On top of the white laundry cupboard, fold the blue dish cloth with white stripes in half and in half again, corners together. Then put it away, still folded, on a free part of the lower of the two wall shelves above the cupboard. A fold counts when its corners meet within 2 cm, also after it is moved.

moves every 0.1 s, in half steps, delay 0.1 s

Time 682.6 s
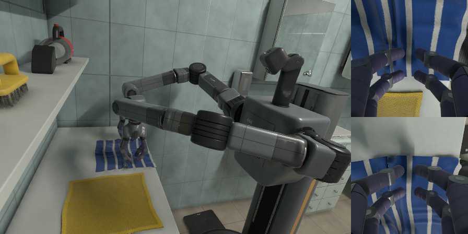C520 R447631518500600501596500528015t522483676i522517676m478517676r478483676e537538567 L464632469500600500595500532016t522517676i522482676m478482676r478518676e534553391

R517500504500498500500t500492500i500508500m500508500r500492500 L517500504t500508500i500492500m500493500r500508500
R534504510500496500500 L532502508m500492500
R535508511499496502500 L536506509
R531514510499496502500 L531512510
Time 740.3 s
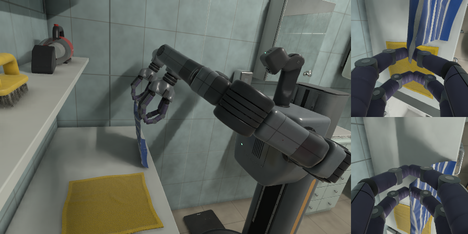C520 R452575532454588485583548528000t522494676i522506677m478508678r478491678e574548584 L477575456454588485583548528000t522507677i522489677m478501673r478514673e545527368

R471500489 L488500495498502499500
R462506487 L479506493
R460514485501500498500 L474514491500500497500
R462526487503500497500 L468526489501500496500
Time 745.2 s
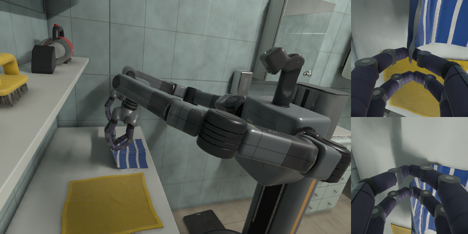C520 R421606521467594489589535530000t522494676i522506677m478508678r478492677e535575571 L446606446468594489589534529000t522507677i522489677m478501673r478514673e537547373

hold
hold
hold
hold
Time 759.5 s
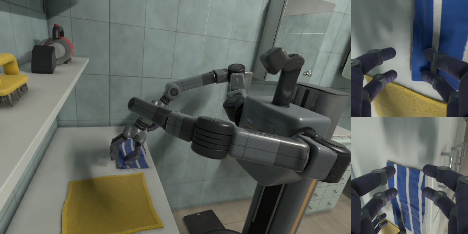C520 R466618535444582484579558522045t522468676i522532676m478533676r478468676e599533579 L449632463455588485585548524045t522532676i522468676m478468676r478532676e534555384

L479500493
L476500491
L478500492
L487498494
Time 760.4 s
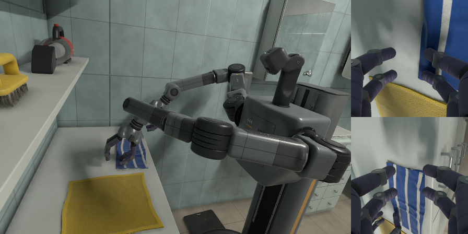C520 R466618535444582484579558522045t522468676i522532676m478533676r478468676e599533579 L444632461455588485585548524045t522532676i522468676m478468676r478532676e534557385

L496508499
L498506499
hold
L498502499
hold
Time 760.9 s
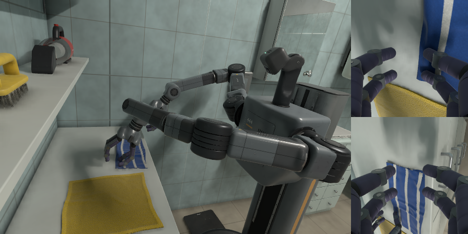C520 R466618535444582484579558522045t522468676i522532676m478533676r478468676e599533579 L443633461455588484584548524045t522531675i522468676m478468676r478532676e534557386

hold
hold
L500502500t500502501
hold
L500504500
hold
hold
Lt500503501
hold
Lt499504501
hold
hold
Lt500505501
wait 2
R498496499 L501476498
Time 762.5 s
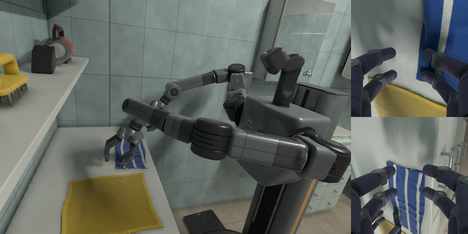C520 R466617535444582484579558522045t522468676i522532676m478533676r478468676e599533579 L443633461455588485584548525044t522531676i522468676m478468676r478532676e534557386

R500494497500496500500 L505448497500500500500
R498488490503488497500 L521440484507498498500t501500500
R497486482506480492500 L538450469512496495500t500497499
R495484472508474491500 L550470458515496492500
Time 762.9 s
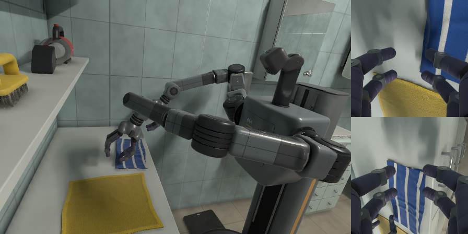C520 R466616534446582483578557526045t522468676i522532676m478533676r478468676e599534579 L445625460455588486584547526048t522535677i522467676m478468676r478532676e535553382

R491486470507470488500 L556490451517494488500
R490486471509468486500 L561498449520492488500t500499500
R491486470509468486500 L563498449520492488500
R493486468510468488500 L565498450519494487500
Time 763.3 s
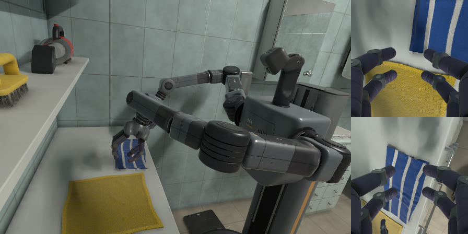C520 R465613529456587478575549544045t522468676i522532676m478533676r478468676e590538581 L456620452460592495586539534046t522533676i522467676m478468676r478532676e538552362

R491486470510468488500 L565498450520494485500
R491486470509468486500 L562500450521494487500
R491486470509468486500 L562498450520494488500
R491486470509468489500 L563500449519494487500
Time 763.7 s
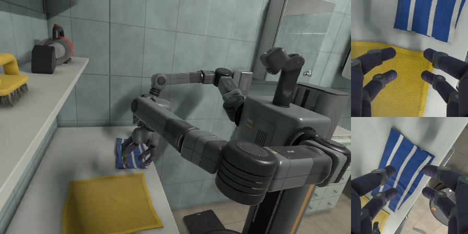C520 R464610521473593475565537567045t522468676i522532676m478533676r478468676e577543583 L472620440469595510587524544045t522532676i522467676m478468676r478532676e546555342

R491486470509468489500 L562498450519494487500
R491486470509468486500 L564500451521494487500
R490488468509468486500 L565500450521492487500
R490488468510470488500 L563500449519494487500
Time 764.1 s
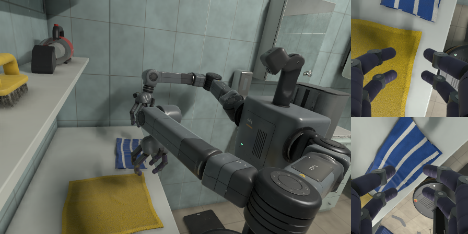C520 R463608515486596476551528582045t522468676i522532676m478532676r478468676e562552582 L484619431475595521586512549045t522532676i522467676m478468676r478532676e559561325

R493486468510470488500 L562500450519494487500
R493486468510468488500 L564500451520494488500
R491488467510466488500 L564500451520494488500
R491488467510468488500e423554449 L562498450521494487500
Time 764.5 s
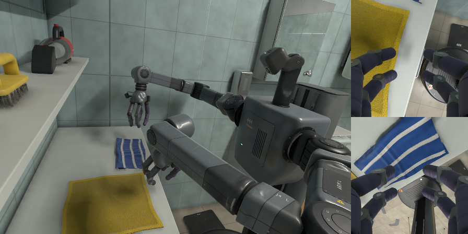C520 R461604508503598482529517594045t522468676i522532676m478532676r478468676e544569576 L500619419482592535583495555045t522532676i522467676m478468676r478532676e576566312

R491486467510470488500e430524450 L561498452519494487500
R495488472509474489500e450496464 L552500460516496490500
R497490479506478492500e467476478 L541500469512498492500
R497494482505482494500e477468484 L534500474511498493500e554498485
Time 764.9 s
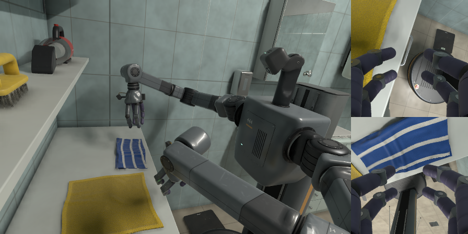C520 R460602501515598491507508599045t522468676i522532676m478532676r478468676e530575566 L513619410487587547580481557045t522532676i522467676m478468676r478532676e596570303

R496494483505484494500e479464485 L534500474511496493500e557494488
R495492481505482494500e480458483 L534500471512496492500e559500489
R495492481505482494500 L537502471512496492500
R495492481505480494500 L538500469511498493500
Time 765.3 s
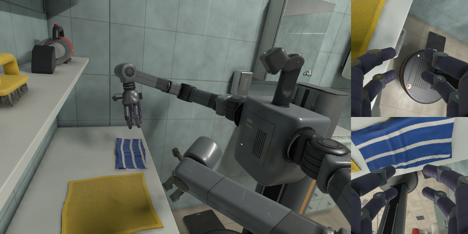C520 R459600498521598497494504600045t522468676i522532676m478532676r478468676e524567562 L521618404490583554577472557045t522532676i522467676m478468676r478532676e609570300

R495494478505478491500 L542500468514496493500
R495488475506476489500e477426468 L549498463516496490500
R498490480506480492500e485436474 L540500468512496492500
R498492490 L520500485
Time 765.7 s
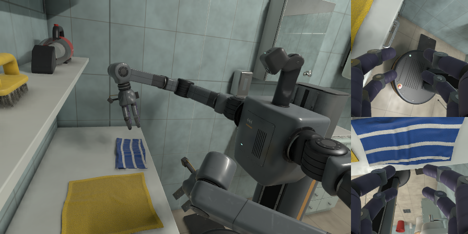C520 R458598493527596505478501598045t522468676i522532676m478532676r478468676e519558556 L531618397493578563573462556045t522532676i522467676m478468676r478532676e626570299

hold
L497500503
hold
hold
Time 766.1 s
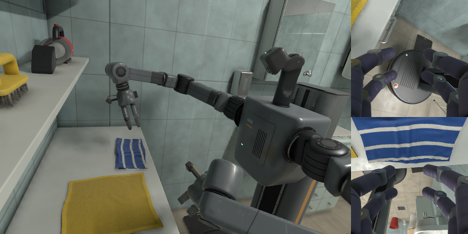C520 R458598492529595508473500596045t522468676i522532676m478532676r478468676e518554555 L533618395494576564572459556045t522532676i522467676m478468676r478532676e629569299

hold
R501500498 L500500497
hold
hold
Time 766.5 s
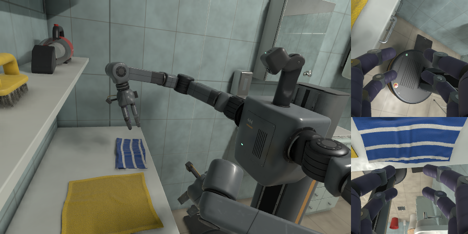C520 R458597492528596508473500596045t522468676i522532676m478532676r478468676e518554555 L533618395493576564572459556045t522532676i522467676m478468676r478532676e629569299

hold
L501500498
R500506500500500503500
R498544499497500513500
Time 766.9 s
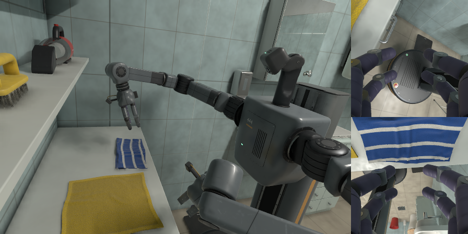C520 R458598492529596508473500596045t522468676i522532676m478532676r478468676e518554555 L533618395494576564572459556045t522532676i522467676m478468676r478532676e629569299

R496584499493500521500
R494600501492500525500
R494600501493500528500
R496594499492500525500
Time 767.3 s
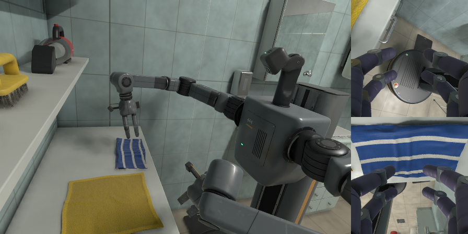C520 R457610491518598505473500596045t522468676i522532676m478532676r478468676e523558561 L533618395494576564572459556045t522532676i522467676m478468676r478532676e629569299

R497584497493500521500
R498564499496500515500
R500544500
R500532500
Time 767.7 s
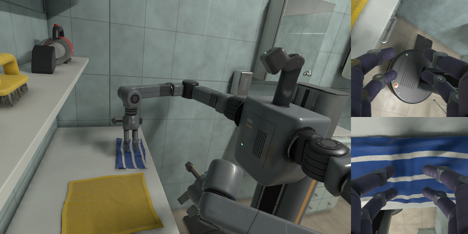C520 R455630491502600501473499596045t522468676i522532676m478532676r478468676e529563566 L533618395494576564572459556045t522532676i522467676m478468676r478532676e629569299

R500530500
R500518500
hold
hold
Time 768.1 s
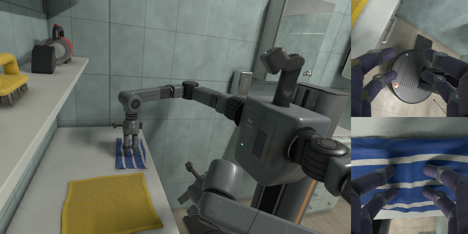C520 R455636491500600500473500596045t522468676i522532676m478532676r478468676e529564566 L533618395494576564572459556045t522532676i522467676m478468676r478532676e629569299

hold
Rt500505500i500495500m500496500r500504500
hold
R500504500t500505500m500496500r500504500
Rt500505500i500495500m500496500r500504500
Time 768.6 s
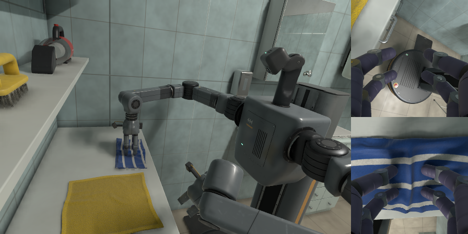C520 R455636491500600500473500596037t522472676i522529676m478529676r478471675e529564566 L533618395494576564572459556045t522532676i522467676m478468676r478532676e629569299

Rt500505500m500496500r500504500
R500504503t500505500i500496500m500496500r500504500
Rt500505500i500496500m500496500r500504500
Rt500505500i500496501m500496501r500504501
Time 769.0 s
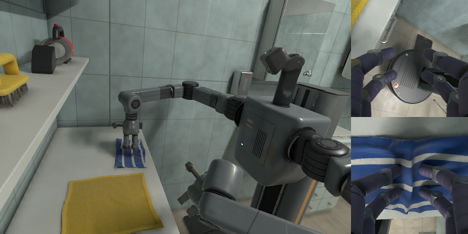C520 R455636491500600500473500596027t522478676i522524676m478525675r478475675e529564566 L533618395494576564572459556045t522532676i522467676m478468676r478532676e629569299

Rt500505500i500496501m500496501r500504501
Rt500505500i500495500m500496500r500504500
Rt500505500i500494500m500494500r500505500
Rt500505500i500494500m500494500r500505500
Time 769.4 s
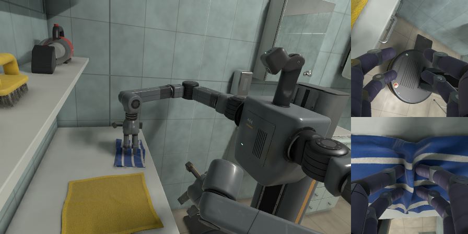C520 R455636491500600500473500596018t522483676i522520676m478521676r478479676e529564566 L533618395494576564572459556045t522532676i522467676m478468676r478532676e629569299

Rt500505500i500495500m500495500r500505500
Rt500505500i500494500m500495500r500505500
R500504500t500505500i500495500m500495500r500505500
Rt500505500i500495500m500495500r500505500
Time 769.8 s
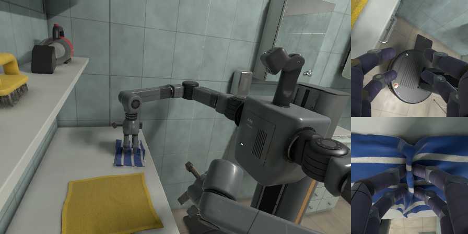C520 R455636491500600500473500596005t522490676i522514676m478515676r478485676e529564566 L533618395494576564572459556045t522532676i522467676m478468676r478532676e629569299

Rt500506500i500494500m500495500r500505500
Rt500506499i500498499m500495500r500505500
Rt500501499m500494500r500505500
Rm500494499r500506499
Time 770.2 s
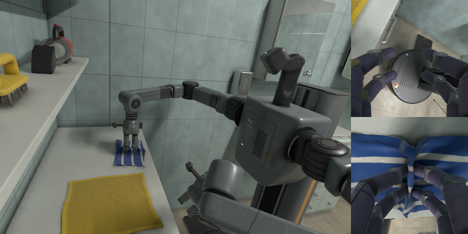C520 R455636491499600500473500596001t522493677i522513677m478510677r478490677e529564566 L533618395494576564572459556045t522532676i522467676m478468676r478532676e629569299

R500504503m500497499r500507499
Rt500511495i500486494m500485493r500515493
Rt500521490i500473487m500473485r500527485
Rt500527485i500463479m500462477r500537477
Rm500463477
R500502500
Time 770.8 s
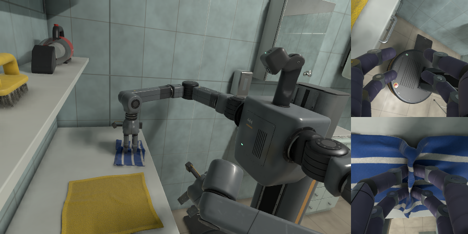C520 R455636491500600500473500596000t522494676i522513676m478509676r478491676e529564566 L533618395494576564572459556045t522532676i522467676m478468676r478532676e629569299

hold
Rr500536478
hold
R499486502500502500500
R497462503
R484436507496508502500
R466420513492518504500
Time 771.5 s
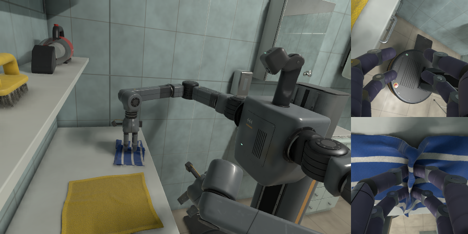C520 R455634491500600500474500597000t522494676i522513676m478509676r478491676e529564566 L533618395494576564572459556045t522532676i522467676m478468676r478532676e629569299

R453416519492524504500
R444416521491526505500
R448430519491528505500
R456454516489530507500
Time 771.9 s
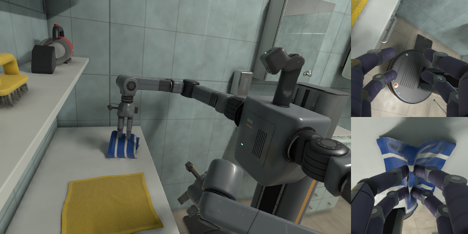C520 R445614494496600494490506599000t521494676i522513676m478509676r478491676e528561566 L533618395494576564572459556045t522532676i522467676m478468676r478532676e630569299

R466474513488532508500t501526485
R471486513488532508500
R473490511489532507500
R470492511488532505500
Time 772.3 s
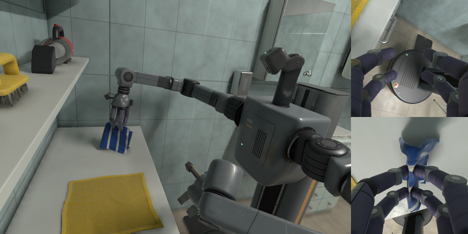C520 R436607497489599487513515598000t521493676i522513676m478509676r478491676e529561566 L533618395494576564572459556045t522532676i522467676m478468676r478532676e629569299

R471492510486532507500
R473490511488534508500
R474488512488534508500
R474490510488532508500
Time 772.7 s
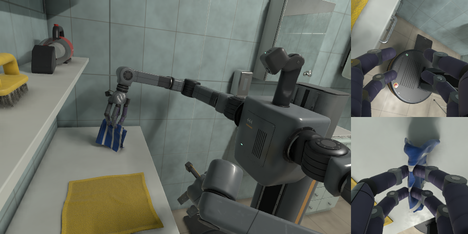C520 R429605499480596481537525590000t521493676i522513676m478509676r478491676e531561567 L533618395494576564572459556045t522532676i522467676m478468676r478532676e629569299

R472492508488532508500
R473492511486532507500e511494506
R473490511488532505500
R473488511488532508500
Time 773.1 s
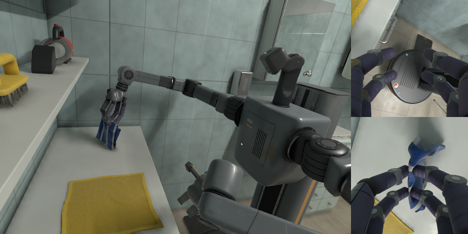C520 R423603502470593478556535575000t521493676i522513676m478509676r478491676e532561569 L533618395494576564572459556045t522532676i522467676m478468676r478532676e629569299

R472490508488532508500
R473490511489534507500
R473490511488534505500
R472492508486532507500
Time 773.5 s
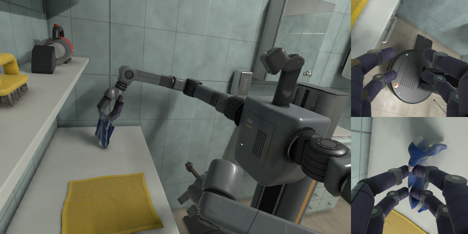C520 R416601504460589479570544556000t521493676i522513676m478509676r478491676e533561569 L533618395494576564572459556045t522532676i522467676m478468676r478532676e629569299

R472492508488532508500
R474490510488532508500
R479490506491524505500
R490496502497512503500
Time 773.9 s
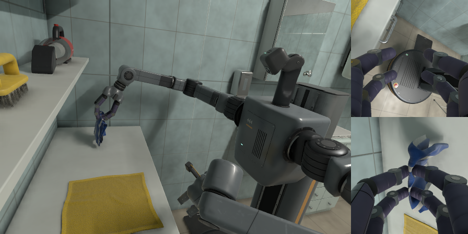C520 R410599506451585481579553532000t521493676i522513676m478509676r478491676e533561569 L533618395494576564572459556045t522532676i522467676m478468676r478532676e629569299

R497498500
hold
hold
hold
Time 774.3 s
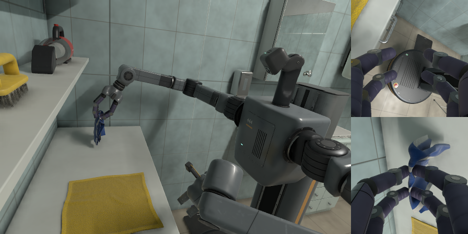C520 R408598506449584483580554527000t521493676i522513676m478509676r478491676e533561569 L533618395494576564572459556045t522532676i522467676m478468676r478532676e629569299

hold
R500502503
hold
hold
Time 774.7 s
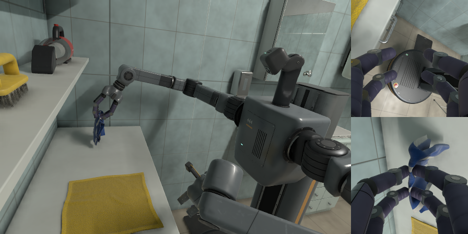C520 R408598507449584483580554527000t521493676i522513676m478509676r478491676e533561569 L533618395494576564572459556045t522532676i522467676m478468676r478532676e629569299

hold
hold
hold
hold
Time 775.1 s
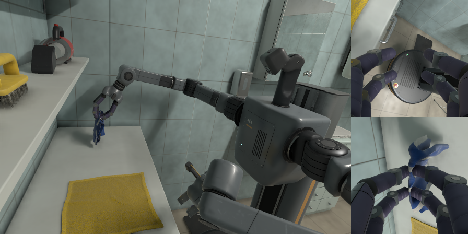C520 R408598507449584483580554527000t521493676i522513676m478509676r478491676e533561569 L533618395494576564572459556045t522532676i522467676m478468676r478532676e629569299

hold
hold
hold
hold
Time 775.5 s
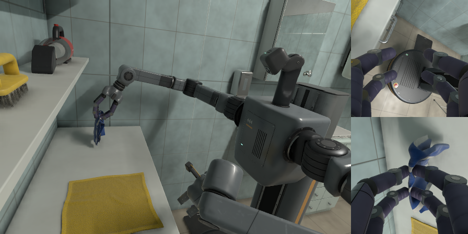C520 R408598507449584483580554527000t521493676i522513676m478509676r478491676e533561569 L533618395494576564572459556045t522532676i522467676m478468676r478532676e629569299

R515498482497516497500
R533496463497530495500
R540492452497534495500
R538492454497536495500
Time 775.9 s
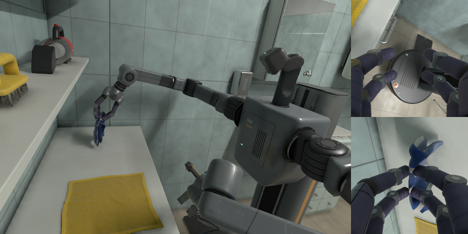C520 R412598503449585487583553517000t521493676i522513676m478509676r478491676e533561569 L533618395494577564572459556045t522532676i522467676m478468676r478532676e629569299

R539494457497536495500
R537496458495536493500
R536494457496536492500
R536494457498536493500e472480474
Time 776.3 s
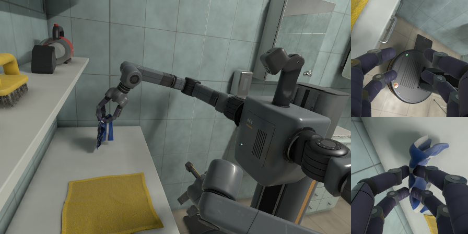C520 R419597495449586497586550495000t521494676i522513676m478509676r478491676e529559566 L533618395494576564572459556045t522532676i522467676m478468676r478532676e629569299

R537494455497536495500
R539494457497534495500
R537496458496534492500
R536496457496536492500
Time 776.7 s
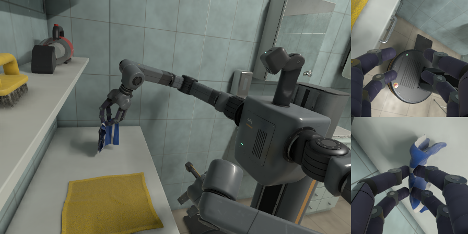C520 R429595485455589509583546468000t521494676i522513676m478509676r478491676e523555561 L533618395494576564572459556045t522532676i522467676m478468676r478532676e629569299

R534496456495536493500 L500500500
R533498454497536495500
R531500456498536493500
R530502457496534492500
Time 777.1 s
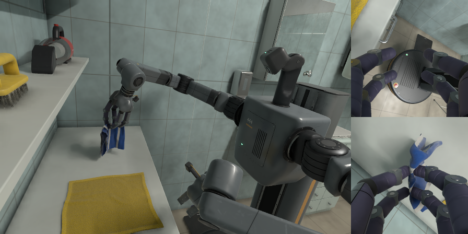C520 R437595475463591518573541445000t521494676i522513676m478509676r478491677e517553552 L533618395494576564572459556045t522532676i522467676m478468676r478532676e629569299

R529504456495534493500e473486457
R529504456497536495500
R531502456497536495500
R531502456495534493500
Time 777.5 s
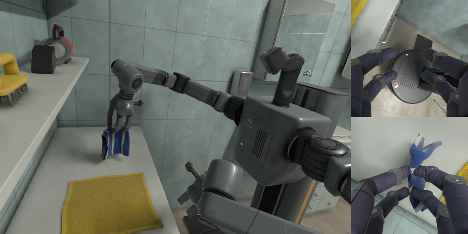C520 R444596466473593524557536426000t521494676i522513676m478509676r478491676e510550543 L533618395494577564572459556045t522532676i522467676m478468676r478532676e629569299

R529504456495534493500e480488458
R527504458497536495500e485478459
R530502457497536495500e488472459
R529502456495534493500e491472461
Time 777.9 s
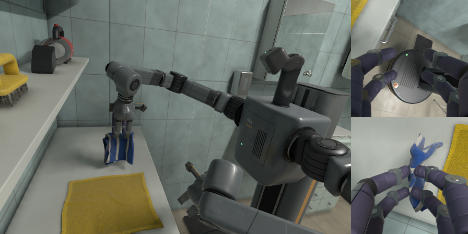C520 R450596457483595527539532414000t521494676i522513676m478509676r478491676e506548533 L533618395494577564572459556045t522532676i522467676m478468676r478532676e629569299

R529502456495534493500e492476462
R528502460497532495500e494480466
R516500477498520496500e497486479
R505500494
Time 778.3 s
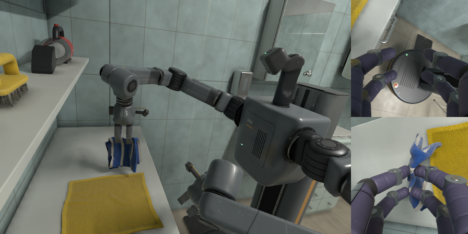C520 R458597447495596527514528405000t521494676i522513676m478509676r478491677e504542525 L533618395494576564572459556045t522532676i522467676m478468676r478532676e629570299

R502500501
hold
R500500500
hold
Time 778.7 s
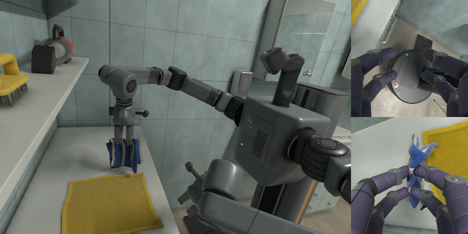C520 R458597446497596527511527404000t521494676i522513676m478509676r478491677e504542524 L533618395494576564572459556045t522532676i522467676m478468676r478532676e629569299

hold
hold
hold
hold
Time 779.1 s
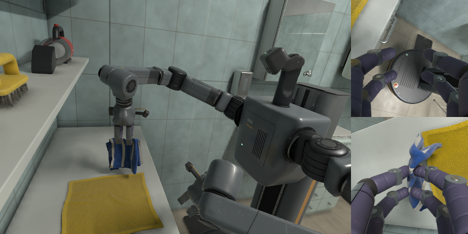C520 R458597446497596527511527404000t521494676i522513676m478509676r478491677e504542524 L533618395494576564572459556045t522532676i522467676m478468676r478532676e629569299

hold
R498516524497502500500
R495534550493500499500
R492542563490500500500
